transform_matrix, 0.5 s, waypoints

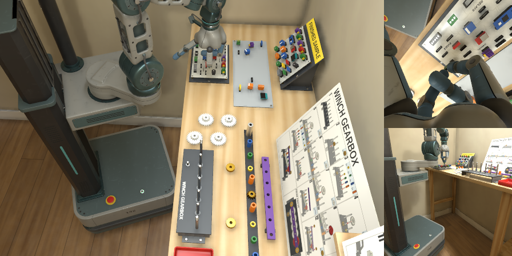R 441 -41 881, 1 -1 -100, 93 -36 1, 84, tips 0 -126 136, 10 0 153, 0 -23 110, -11 0 153. Base. Camera 113 -912 1725, 17 57 -81, 96 -29 -1
matrix: 0.356 0.934 0.013 0.441 0.935 -0.356 -0.007 -0.041 -0.002 0.015 -1.000 0.881; gripper: 0.084; thumb: 0.000 -0.126 0.136; index: 0.010 0.000 0.153; middle: 0.000 -0.023 0.110; ring: -0.011 0.000 0.153
base: 0.000 0.000 0.000

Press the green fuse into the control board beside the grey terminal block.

matrix: 0.355 0.935 0.003 0.411 0.935 -0.355 -0.002 -0.028 -0.001 0.003 -1.000 0.865; index: -0.004 0.000 0.144; ring: 0.003 0.000 0.144
